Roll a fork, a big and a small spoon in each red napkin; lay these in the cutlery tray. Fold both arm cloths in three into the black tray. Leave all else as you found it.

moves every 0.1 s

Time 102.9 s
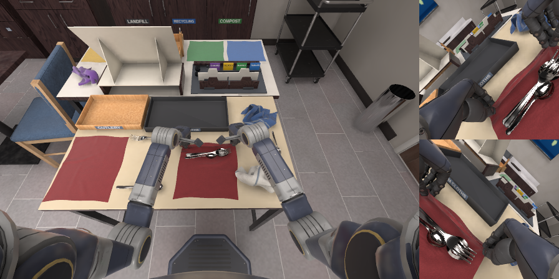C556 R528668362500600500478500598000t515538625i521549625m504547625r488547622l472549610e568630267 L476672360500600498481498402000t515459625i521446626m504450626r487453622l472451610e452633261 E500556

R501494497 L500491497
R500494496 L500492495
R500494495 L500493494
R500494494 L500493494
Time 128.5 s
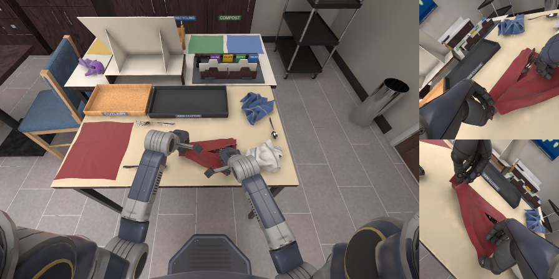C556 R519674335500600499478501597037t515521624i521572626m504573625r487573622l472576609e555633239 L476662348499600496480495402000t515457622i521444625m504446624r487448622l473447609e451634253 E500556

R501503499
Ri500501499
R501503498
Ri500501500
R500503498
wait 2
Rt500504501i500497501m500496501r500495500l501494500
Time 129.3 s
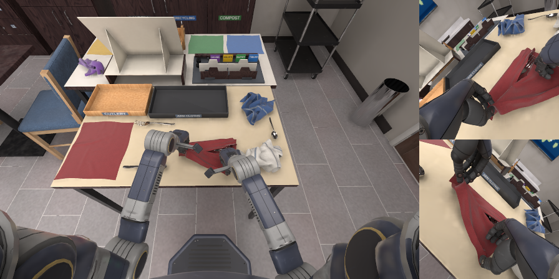C556 R519674336500600499478501598037t515521624i521573625m504572625r487573622l472575609e555633239 L476662348499600496480495402000t515457622i521444625m504446624r487448622l473447609e451634254 E500556

Rt500504500
R500504498t500505500i500496500m500496500r500495500l500495500
Rt500505500i500494500m500495500r500495500l500495500
Ri500494500m500495500r500495500l500495500
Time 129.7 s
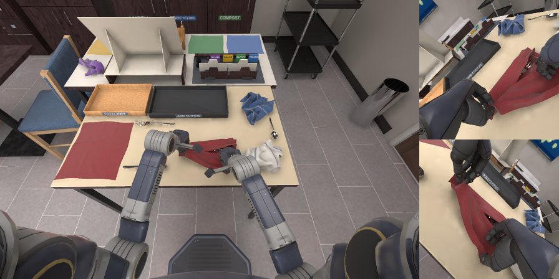C556 R519674336500600500478500598026t515527625i521569626m504566625r487566622l472568609e555633239 L476662348499600496480495402000t515457622i521444625m504446624r487448622l473447609e451634254 E500556

R501504497t500504500i500494500m500495500r500495500l500495500
Rt500505500i500493500m500495500r500495500l500495500
Ri500493500m500495500r500495500l500495500
Rt500505500i500493500m500495500r500495500l500495500
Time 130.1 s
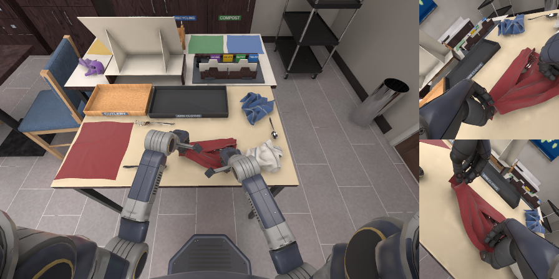C556 R519674336500600500478500598015t516532625i521562626m504560626r487560622l472561609e555633239 L476662348499600496480495402000t515457622i521444625m504446624r487448622l473447609e451634254 E500556

R500504497t499505500i500492499m500495500r500495500l500495500
Rt499505500i500492499m500495500r500494500l500495500
Rt500505500i500493500m500495500r500494500l500495500
Rt500506500i500495500m500495500r500494500l500495500
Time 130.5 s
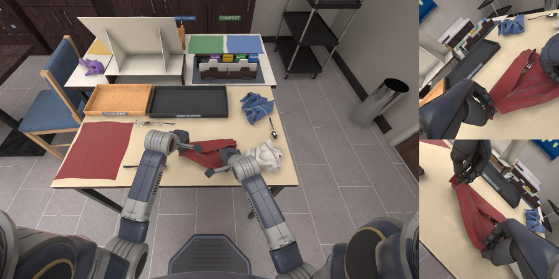C556 R519674336500600499478501598003t515536625i521555626m504555626r487553622l472556609e555633239 L476662348499600496480496402000t515457622i521444625m504446624r487448622l473447609e451634254 E500556

Rt500506500i500494499m500495500r500494500l500495500
Rt500507500i500493499m500494500l501495500
Rt500507499m500495499
Rt500508497i499495498m500498498
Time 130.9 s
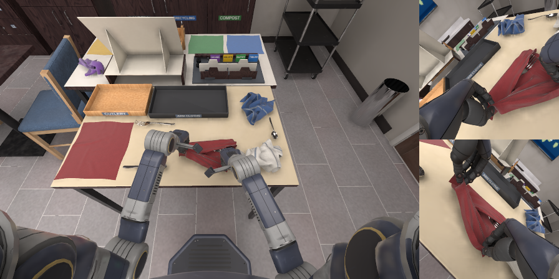C556 R519674336500600499478501598000t515539626i522551626m504550626r487548622l473549609e555633240 L476662348499600496480495402000t515457622i521444625m504446624r487448622l473447609e451634254 E500556

Rt501514495i499492497m500496497
Rt501516495i499492497
R501503498
hold
hold
R501504499
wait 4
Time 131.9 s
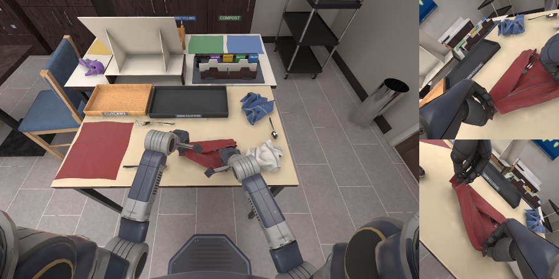C556 R519674336500600499478501597000t514539626i521551626m504550626r487547622l473549609e555633240 L476662348499600496480496402000t515457622i521444625m504446624r487448622l473447609e451634254 E500556

R501503499499500499500
hold
R501504499499500500500
hold
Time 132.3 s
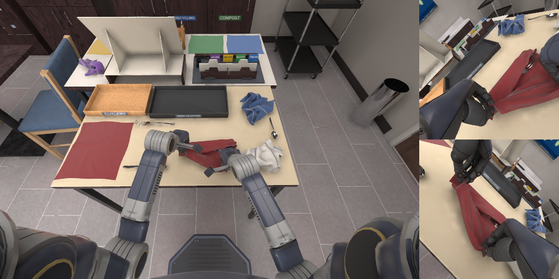C556 R519674335500600498478502597000t514539626i521551626m504550626r487547622l473549609e556633241 L476662348499600496480495402000t515457622i521444625m504446624r487448622l473447609e451634254 E500556

hold
R501503499499500499500
hold
R501503499499500500500
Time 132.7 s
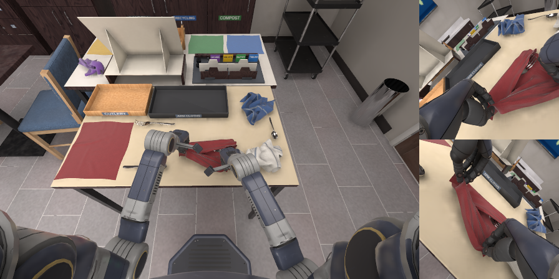C556 R519674336501600497478503597000t514539626i521551626m504550626r487547622l473549609e556634241 L476662348499600496480495402000t515457622i521444625m504446624r487448622l473447609e451634254 E500556

R501504499498500500500
hold
hold
R501504498499500499500
